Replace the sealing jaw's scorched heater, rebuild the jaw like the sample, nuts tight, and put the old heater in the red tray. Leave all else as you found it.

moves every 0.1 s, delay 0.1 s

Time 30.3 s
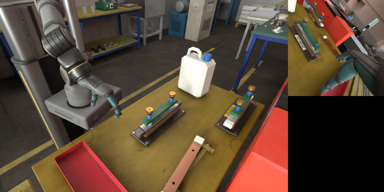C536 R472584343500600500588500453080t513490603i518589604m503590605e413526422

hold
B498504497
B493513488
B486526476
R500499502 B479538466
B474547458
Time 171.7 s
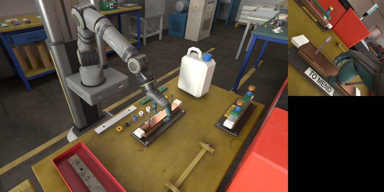C536 R518611368500600501572500431043t513512604i520568605m505567605e442535430

R469467503
R451476505499500501500
R436487507
R431496508
R429505507
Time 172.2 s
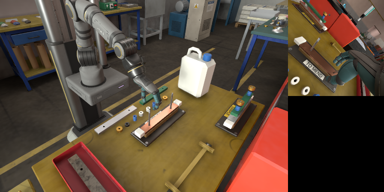C536 R505599369500600500572500431043t513512604i520567605m505567605e433529440

R431513507
R439524506
R451531505
R468532503
R484527501
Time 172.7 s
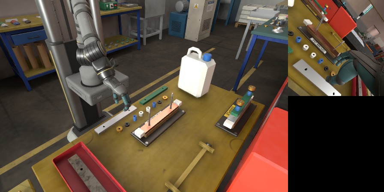C536 R478605372500600500572500431043t513512604i520567605m505567605e429525454

R494517500
R499508500
hold
hold
R500506500
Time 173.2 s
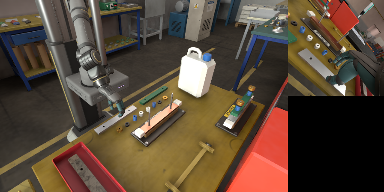C536 R474612373500600500572500430043t513512604i520567605m505567605e428526452

R500513500500499500500
R500520500
R500524500
R500522500500499500500
R500517500
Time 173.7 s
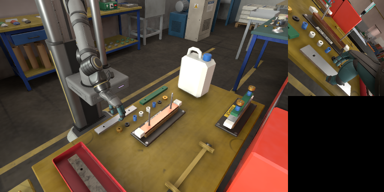C536 R474619373500600500573500431043t513512604i520567605m505567605e428526448

R500510500
hold
hold
Rm500499500
hold
hold
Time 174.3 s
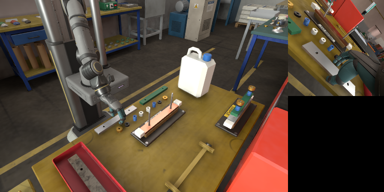C536 R474622373500600500573500432043t513511604i520567605m505567605e427527445

Rt500505500i500495500m500495500
hold
Rt500505500i500495500
Rt500504500i500495500m500495500
Rt500504500m500495500
Rt500504500i500496500
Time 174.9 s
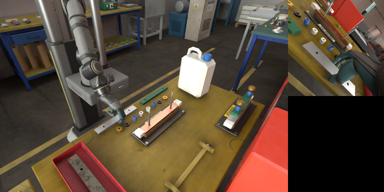C536 R473622373500600500573500432032t513516604i520561605m505561605e427527445

Rt500504500i500496500m500495500
Rt500504500i500495500m500495500
Rt499500500i500499500m501500500
Rt500508499i499497499m500498499
Rt501516496i499494498m500494497
Rt502522494i499491498m499491497
R500495499t502520494
R500484499t502520494i499490498m499490497
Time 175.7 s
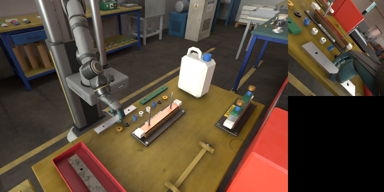C536 R473622373500600500573500432025t513519604i520557605m506557605e427527445

R506468498
R516453498i498489497
R530446496
R543447495
R553453494
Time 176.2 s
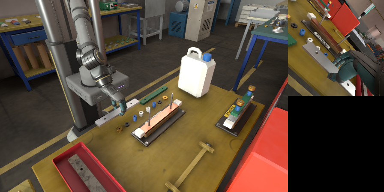C536 R478609373500600500573500432025t513520604i520557605m505557605e429526451

R559460493
R563466492
R565471492
R562477493
R555485494
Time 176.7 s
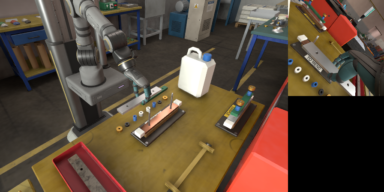C536 R502592370499600500573501432025t513520604i519557605m505557605e432528444

R540495495499501499500
R524504497
R510507498e503505491
R503506499e500502494
hold
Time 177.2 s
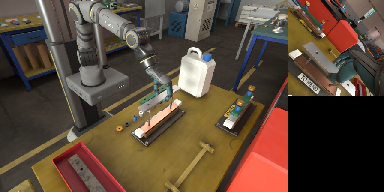C536 R518591368500600500573500431025t513520604i519557605m505557605e439532435

hold
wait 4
R499499499t501519494
hold
hold
R499499500
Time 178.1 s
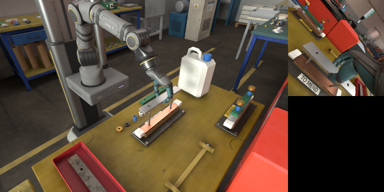C536 R518591368500600500573500431025t513520604i519557605m505557605e438532434

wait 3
R500500500
R500501500500498499500
R500503500
R500505500
R500506500
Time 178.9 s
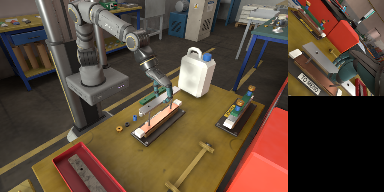C536 R518592368501600500574499432025t513520604i519557605m505557605e438532434

R500506500
R500505500
hold
Rt500519495i500490497
hold
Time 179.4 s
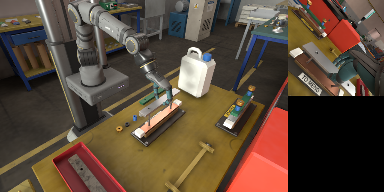C536 R518595368501600500574499432025t513520604i519557605m505557605e438532434

hold
R500500500
R500501500
R500502500
R500504499
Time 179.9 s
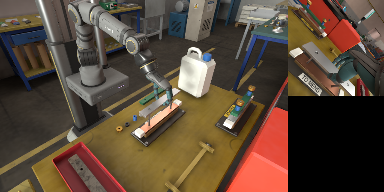C536 R518595368501600500574499432025t512520604i521557605m505557605e438532433

R499505499
R499506500
R499506500
R500506500
R500507500
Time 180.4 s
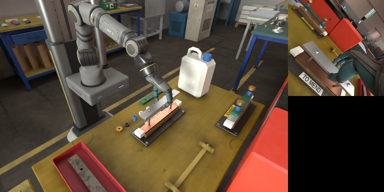C536 R518597368501600500574499432025t512520604i521557605m505557605e438532433

R500507500
R499507500
R499506500
R499506500
R500506500
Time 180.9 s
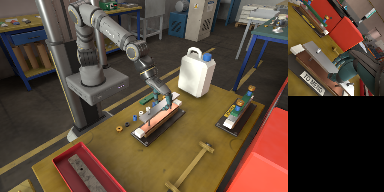C536 R518601368501600500574499432025t512520604i521557605m505557605e439533432

R500507500
R500507500
R500507500
R500506500
R499506500
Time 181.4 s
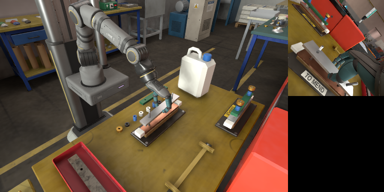C536 R518604368501600500574499432025t512520604i521557605m505557605e439533432

R499506500
R499506499
R500506499
R500506500
R499507500
